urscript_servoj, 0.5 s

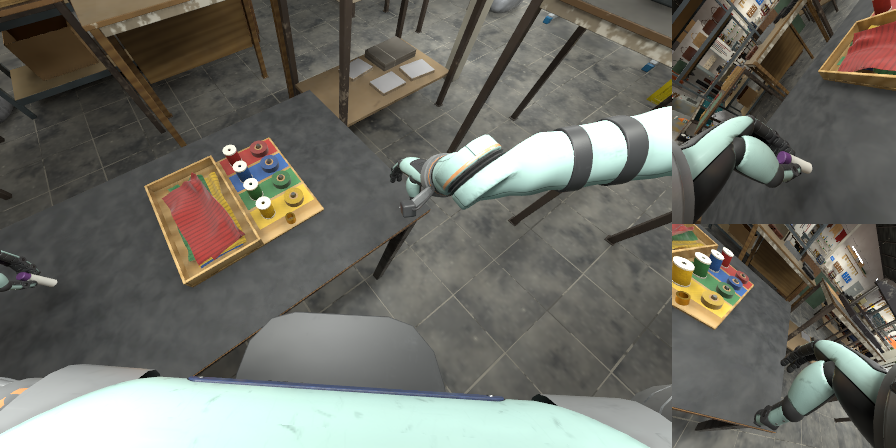R joints 92 64 -93 135 62 -75 109, 427 -114 161, 0 0 -100, 95 32 0, 65, tips 13 0 105, 18 78 106, 4 78 106. L joints -26 33 56 122 81 -95 31, 224 592 129, -1 1 -100, -87 -49 0, 7, tips 13 -27 104, 17 -48 105, 4 -44 105. Torso joints 220. Base. Camera 140 5 582, 44 3 -90, 5 -100 -1
servoj([1.6034, 1.1221, -1.6298, 2.3507, 1.0877, -1.3131, 1.9053]) # right
rq_move(50) # right
set_thumb([0.013, 0.000, 0.105]) # right
set_index([0.018, 0.078, 0.106]) # right
set_middle([0.004, 0.078, 0.106]) # right
servoj([-0.4457, 0.5684, 0.9823, 2.1209, 1.4062, -1.6633, 0.5468]) # left
rq_move(233) # left
set_thumb([0.013, -0.027, 0.104]) # left
set_index([0.017, -0.048, 0.105]) # left
set_middle([0.004, -0.044, 0.105]) # left
set_torso([0.220])
set_base([0.000, 0.000, 0.0000])

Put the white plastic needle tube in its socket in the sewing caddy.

rq_move(49) # right
servoj([-0.4225, 0.5792, 0.8192, 2.2966, 1.4749, -1.6880, 0.5079]) # left
rq_move(255) # left
set_thumb([0.014, -0.038, 0.101]) # left
set_index([0.017, -0.040, 0.102]) # left
set_middle([0.004, -0.041, 0.103]) # left
